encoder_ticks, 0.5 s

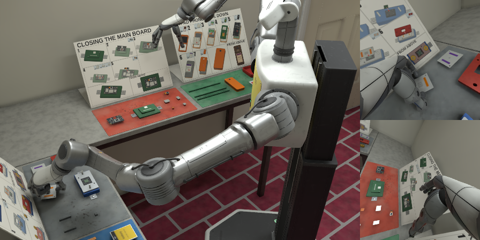R joints 9 135 -31 134 76 -19 56, 483 -475 241, 0 0 -100, 100 0 0, 104, tips 9 -10 133, 25 112 135, 7 113 135, -11 113 131. L joints 63 46 -74 76 45 -52 80, 824 253 10, 5 -17 -98, -95 -30 1, 29, tips 15 -20 122, 17 -82 123, 7 -47 80, -11 -43 72. Torso joints 668. Base. Camera 278 1295 1096, 7 -81 -58, -100 -9 1
2156,3586,1700,3578,2913,1835,2690,104,9,-10,133,25,112,135,7,113,135,-11,113,131,2766,2572,1205,2916,2555,1457,2961,29,15,-20,122,17,-82,123,7,-47,80,-11,-43,72,668,0,0,2048

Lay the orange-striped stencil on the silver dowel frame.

2155,3586,1700,3577,2914,1835,2690,104,9,-10,133,25,112,135,7,113,135,-11,113,131,2766,2572,1205,2916,2555,1457,2961,9,15,-27,121,18,-73,122,7,-47,77,-11,-43,69,668,0,0,2048
